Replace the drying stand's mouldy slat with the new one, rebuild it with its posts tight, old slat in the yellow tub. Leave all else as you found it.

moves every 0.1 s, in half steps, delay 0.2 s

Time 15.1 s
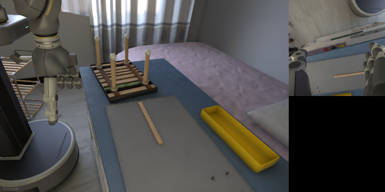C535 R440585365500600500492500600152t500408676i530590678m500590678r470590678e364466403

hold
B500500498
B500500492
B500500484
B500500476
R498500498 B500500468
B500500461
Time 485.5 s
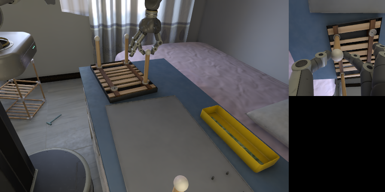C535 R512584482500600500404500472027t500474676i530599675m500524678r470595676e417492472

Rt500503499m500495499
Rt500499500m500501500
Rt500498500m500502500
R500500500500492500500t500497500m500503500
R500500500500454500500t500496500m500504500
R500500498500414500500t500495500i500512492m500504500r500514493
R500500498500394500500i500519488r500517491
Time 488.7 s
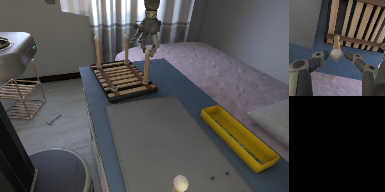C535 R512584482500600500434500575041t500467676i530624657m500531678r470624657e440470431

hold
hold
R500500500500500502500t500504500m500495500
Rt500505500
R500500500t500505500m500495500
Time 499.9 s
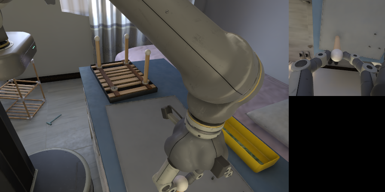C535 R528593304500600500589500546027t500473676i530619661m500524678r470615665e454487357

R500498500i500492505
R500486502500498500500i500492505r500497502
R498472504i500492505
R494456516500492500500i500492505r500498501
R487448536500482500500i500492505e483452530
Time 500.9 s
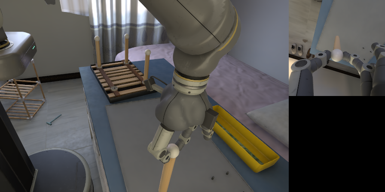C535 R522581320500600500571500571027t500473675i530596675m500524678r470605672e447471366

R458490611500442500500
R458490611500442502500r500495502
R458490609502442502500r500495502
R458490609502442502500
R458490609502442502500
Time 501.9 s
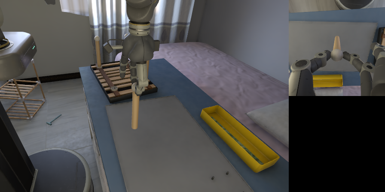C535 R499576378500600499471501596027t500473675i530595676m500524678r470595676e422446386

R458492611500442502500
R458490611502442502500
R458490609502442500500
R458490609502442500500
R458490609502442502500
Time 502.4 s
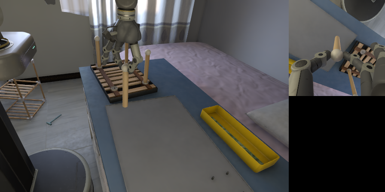C535 R486574411500600499420500561027t500473675i530595676m500524678r470595676e414441392

R458490609500442502500
R460492609500442500500e493498530
R460490607502444500500
R460492603502446502500
R468500583502456502500
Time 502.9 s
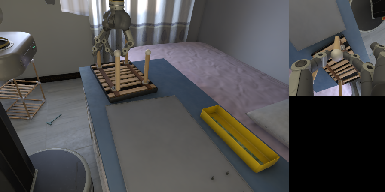C535 R475571442500600499400500508027t500473675i530595676m500524678r470595676e410440400

R477510559502468500500
R487528534502482500500
R494546514502492500500
R500542504
R500526500
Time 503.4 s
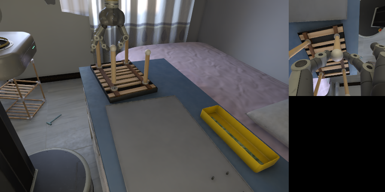C535 R468575459500600500403500477027t500473675i530595676m500524678r470595676e414442405

R500512498
R500504498
hold
hold
hold
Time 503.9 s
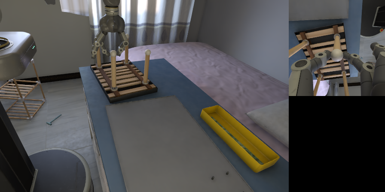C535 R468580459500600500403500476027t500473675i530595676m500524678r470595676e418444407

R500500498
R500502498
hold
R500502498
hold
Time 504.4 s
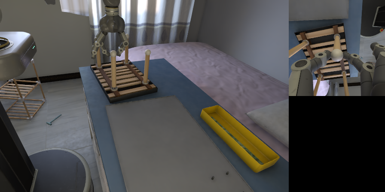C535 R468580459500600500403500476027t500473675i530595676m500524678r470595676e418444406

R502504498
R500504500
R500506500
R500506500
hold
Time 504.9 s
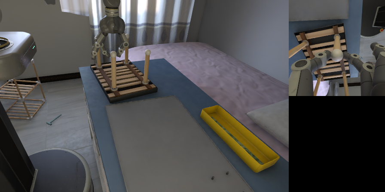C535 R468581459500600500403500476027t500473675i530595676m500524678r470595676e418444407

hold
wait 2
R498504500500516500500
R496506502498536500500
R496504502498566500500
R498502500500594500500
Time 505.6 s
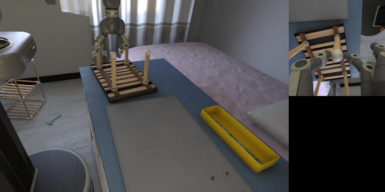C535 R468583459500600500402500481027t500473675i530595676m500524678r470595676e419445407

R500500500500606500500
R500500500500608500500
R500500500500608500500
R498500500500608500500
R500500500500608500500
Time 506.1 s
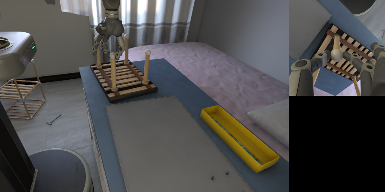C535 R467583459500600500415500553027t500474675i530595676m500524678r470595676e416444412

R500500500500608500500
R498500500500608500500
R498500500500608500500e481500526
R500500502500608500500
R500500502500608500500
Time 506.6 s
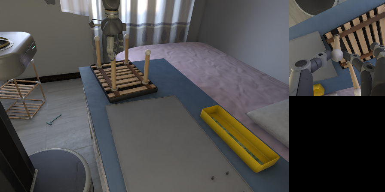C535 R467583459500600500513500599027t500474675i530595676m500524678r470595676e412444417

R500500500500608500500
R500500502500608500500
R500500502500608500500
R500500502500610500500
R500500502500608500500
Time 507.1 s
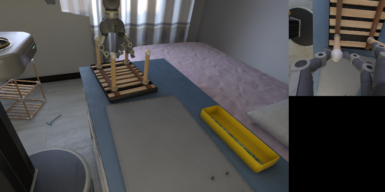C535 R467583459500600500592500539027t500473675i530595676m500524678r470595676e408444423

R500500502498608500500
R500500502498608500500
R500500502500608498500
R500500502500608498500
R500500500500608500500e479510534
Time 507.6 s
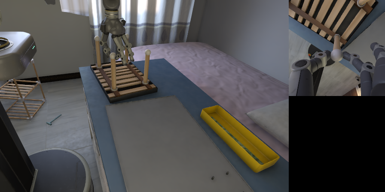C535 R467583459499600500580500439027t500473675i530595676m500524678r470595676e404445429

R502500500500608500500
R500500502500608500500
R500500500500608500500
R502500500498600500500
R500500500498562500500
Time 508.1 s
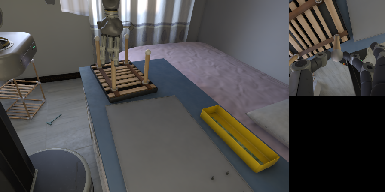C535 R467583459500600500488500401027t500474675i530595676m500524678r470595676e398447438

hold
hold
hold
R500500500500500500500t500510497m500483494
Rt500503499m500494498
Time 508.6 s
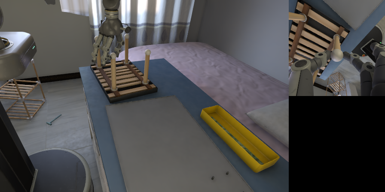C535 R467583459500600500443500418027t500474675i530595676m500524678r470595676e395449442

Rt500499500m500501500
R500500500500492500500t500498500m500502500
R500500500500454500500t500497500m500503500
R500500498500414500500t500496500m500503500
R500500500500394500500t500496500i500515492m500504500r500514493
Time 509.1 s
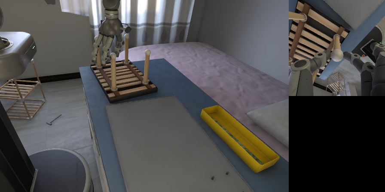C535 R467583459500600500443500418030t500472675i530595676m500526678r470595676e395449442

R500500500500392500500i500517491r500517491
R500500500502392500500i500516490r500517490
R500500500502392502500i500516489r500516489
R500498498500392500500i500513490r500513490
R500500500500392500500t500499500i500509493r500509493
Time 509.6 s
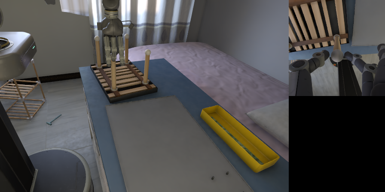C535 R467584459500600500535500406039t500468676i530610668m500530678r470610668e401446434

R498500500500392500500i500503497
R502498500500392500500i500504496r500504496
R500500500500392502500i500503497r500503497
R500500500500392502500i500504496r500503497
R500500500500394500500
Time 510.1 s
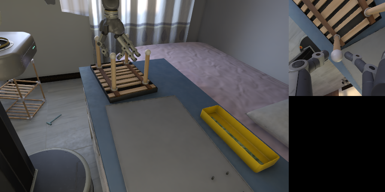C535 R467583459500600500599500484041t500467676i530622660m500531678r470623659e406444426

R500500498500394500500r500504496
R500500498500392500500
R500500500500392500500
R500500500500392502500
R500500500500392502500r500503497
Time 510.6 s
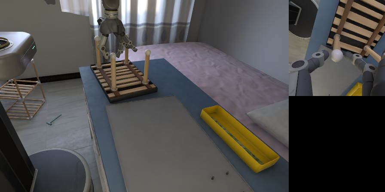C535 R467584459500600500564500577041t500467676i530622660m500531678r470622659e410444420

R500500500500392500500e510500484
R500500498500392500500
R500500500500392500500r500505496
R500500500500392500500
R500500500500394502500r500502498
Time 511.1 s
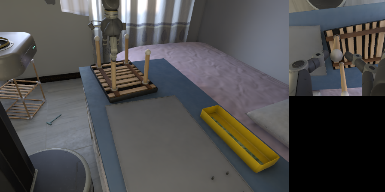C535 R467584459500600500465500594041t500467676i530622660m500531678r470621660e414444415

R500500500500400502500
R502500500500438500500
R500500500500480500500
hold
hold
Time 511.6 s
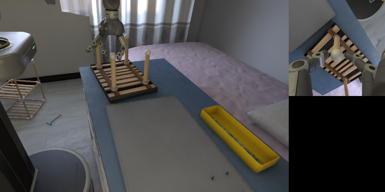C535 R468584459500600500405500532041t500467676i530622660m500531678r470625657e418445410

R500498498t500503500i500503497m500495500
R500496498502500500500t500504500
Rt500504500m500495500
Rt500504501m500495500
Rt500504501m500495500
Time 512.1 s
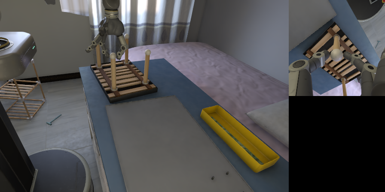C535 R467583459500600500405500531034t500469675i530621660m500527678r470625657e417444410

R500500500500508500500t500505500m500499500
R500500498500548500500t500502499m500495498
R500500500498588500500t500506498i500501499m500488496r500495504
R500500502498606500500t500510496i500497503m500481493r500493506
R500500500500608500500t500511496i500493505m500481493r500492506
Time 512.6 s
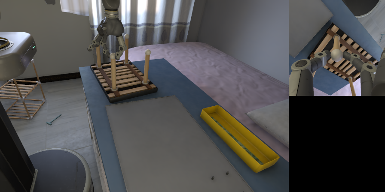C535 R467583459500600500411500546029t500472676i530621661m500525679r470625657e417444410

R500498498500608500500t500512496i500492506r500492506e481496524
R502498498500608500500i500492506r500492506
R500498500500608500500i500492505r500492505
R500498500500608500500i500495504m500481494r500492505
R500498498500608500500i500497502r500492505
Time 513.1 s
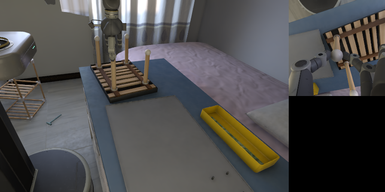C535 R467583459499600500504500600027t500473676i530611668m500523678r470612667e413444417

R500498500498608500500i500496502r500492505
R500498500498608500500i500498501r500492505
R500498498500608500500i500498501r500493504
R498498498500608500500i500497501
R498498500500608500500
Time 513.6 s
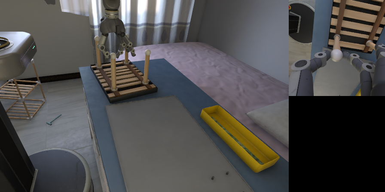C535 R467583459500600500588500547027t500473676i530604672m500523678r470600674e409444422

R500500500500608500500i500496502
R498500500500608500500i500495502r500499500
R498498500498608500500
R498498500498608500500e479506530
R498500500500608500500i500498501r500498500
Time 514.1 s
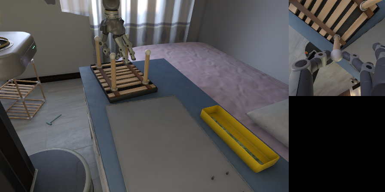C535 R467583459500600500585500448027t500473676i530598675m500523678r470596676e405444427

R498500500500608500500
R500498500500608500500
R500498500500608500500
R498500500500608500500
R500500500500608500500
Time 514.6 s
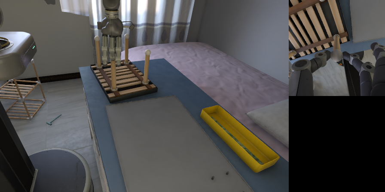C535 R467583459500600500508500400027t500473676i530595676m500523678r470594676e400446435

R500498502500608500500e471518541
R500498502500600500500
R500500502500562498500
hold
R500498500500502500500
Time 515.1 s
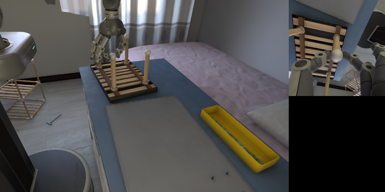C535 R467584459500600500416500445027t500473676i530595676m500523678r470594676e393450445

hold
hold
Rt500509497m500486495
R500498500500498500500t500503499m500495498
Rt500499500m500501500
R500500500500492500500t500498500m500502500
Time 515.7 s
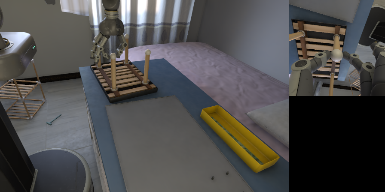C535 R467583459500600500414500449027t500473676i530595676m500523678r470594676e393451446

R500500500500454500500t500497500m500503500
R500500500500414500500t500496500m500503500
R500500498500396500500t500495500i500514492m500505500r500514493
R500500498500392500500t500497500i500519489r500517491
R500498500502392500500i500520488r500521488
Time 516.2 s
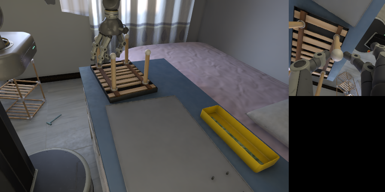C535 R467584459500600500437500422034t500470676i530595676m500527679r470594676e395449443

R500498500502392500500i500516489r500514491
R500500500500392500500i500511492r500512491
R500500500500392500500i500507494r500508493
R500500500500392500500
R500500498500392500500i500502498
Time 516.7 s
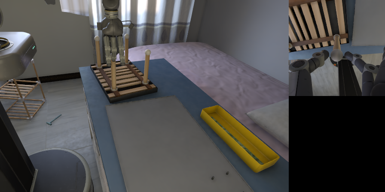C535 R467583459500600500535500406041t500467676i530621660m500531679r470619662e401446433

R500500500500392500500
R500498500500392502500
R500498500500394502500i500504497r500501500
R500500500500394500500
R500500500500392500500i500502498
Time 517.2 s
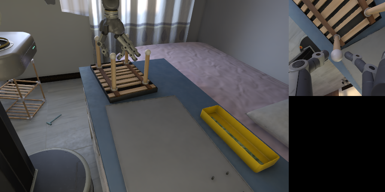C535 R467583459500600500596500474041t500467676i530622659m500531679r470624657e406444426

R500500500500392500500
R500500498500392500500
R500500498500392502500
R500500500500392502500
R500500500500392500500
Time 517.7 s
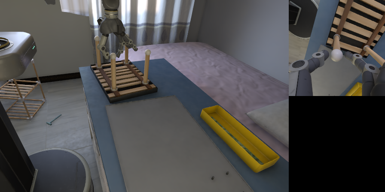C535 R467583459500600500564500577041t500467676i530625656m500531679r470625657e410444420

R500500500500392500500
R500500500500394500500
R500500500500394500500
R500500500500392502500e510500486
R500500498500392502500
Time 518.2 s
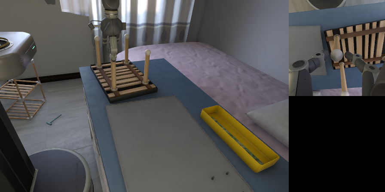C535 R467583459500600500466500594041t500467676i530625656m500531679r470625657e414444414

R500500500500400500500
R500500500500440500500
R500500500500480500500
hold
hold
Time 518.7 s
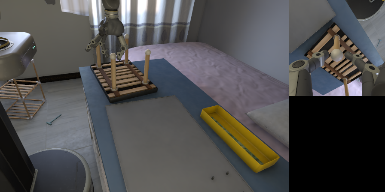C535 R467583459500600500405500533041t500467676i530625656m500531679r470625657e417444410

Rt500504500m500495499
Rt500505500m500494499
Rt500505500m500494500
Rt500505500m500495500
R500500500t500505500m500495500
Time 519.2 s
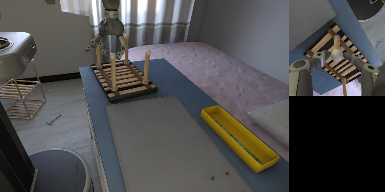C535 R467583459500600500405500532033t500470676i530625656m500527678r470625657e417444410

R500500500500508500500t500502499i500499501m500497499
R500500500500546500500t500506498i500495504m500490497r500496503
R500500500500588500500t500510497i500493506m500483494r500493506
R500500500500606500500t500511496i500493506m500482493r500493506
R500500500500608500500t500512496i500492506m500482493r500492506
R500500500500608500500i500492506m500482494r500492506
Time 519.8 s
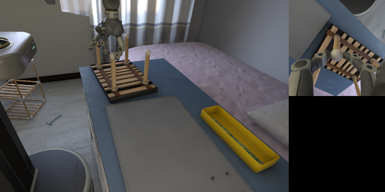C535 R467583459500600500416500554028t500473676i530622659m500524678r470622659e416444412

R500500500500608500500i500492506r500492506
R500500500500608500500i500492505r500492505
R498500500500608500500i500492505r500492505
R498500500500608500500i500492505r500493504
R500500500500608500500i500492504r500492504
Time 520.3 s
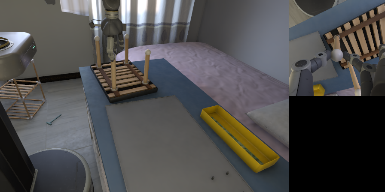C535 R467584459500600500514500599027t500473675i530609669m500523678r470609669e412444417

R500500500500608500500
R498500500500608500500i500496502r500494503
R498500500500608500500i500496502r500495502
R500500500500608500500e479502528
R500500502500608500500
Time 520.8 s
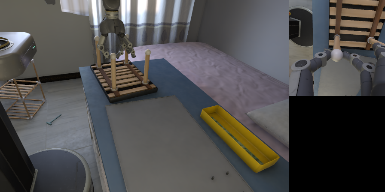C535 R467584459500600500593500538027t500474675i530599675m500524678r470599674e409444422

R500500502498608500500
R500500502498608500500
R500500502500608500500
R500500500500608498500
R500500500500608500500
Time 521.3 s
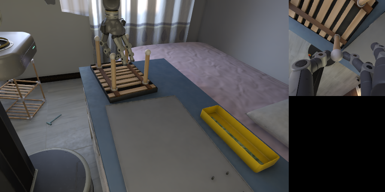C535 R467584459499600500579500439027t500474675i530596676m500524678r470595676e404445430

R500500502500608500500
R500500502500608500500
R500500500500608500500
R500500500498608500500
R500500500498608500500
